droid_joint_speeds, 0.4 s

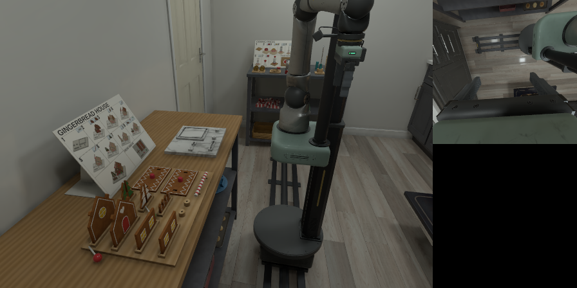R joints -52 6 55 91 -5 86 107, -51 413 393, 0 0 -100, 0 -100 0, 110. Torso joints 520. Base. Camera 136 1263 620, 21 -86 -47, -97 -22 -2

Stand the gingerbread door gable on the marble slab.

[0.00, 0.01, 0.00, 0.00, -0.01, 0.00, 0.00, 0.00, 0.000, 0.000, 0.313, 0.004]
